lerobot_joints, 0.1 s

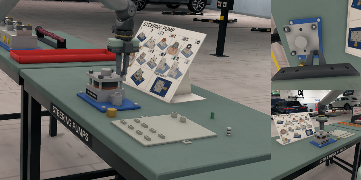R joints 10 33 14 90 -9 58 -83, 601 -4 114, 0 0 -100, 100 0 0, 16. Torso joints 516. Base. Camera -182 -1392 460, 50 83 -25, 86 -50 7
{"j1.pos": 10.4, "j2.pos": 33.3, "j3.pos": 14.3, "j4.pos": 89.8, "j5.pos": -9.4, "j6.pos": 57.9, "j7.pos": -83.1, "grip.pos": 14, "t1.pos": 516.1, "forward.pos": 0.0, "left.pos": 0.0, "turn_left.pos": 0.0}

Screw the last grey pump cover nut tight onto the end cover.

{"j1.pos": 10.4, "j2.pos": 33.5, "j3.pos": 14.2, "j4.pos": 89.8, "j5.pos": -9.5, "j6.pos": 57.6, "j7.pos": -83.1, "grip.pos": 0, "t1.pos": 516.1, "forward.pos": 0.0, "left.pos": 0.1, "turn_left.pos": 0.0}
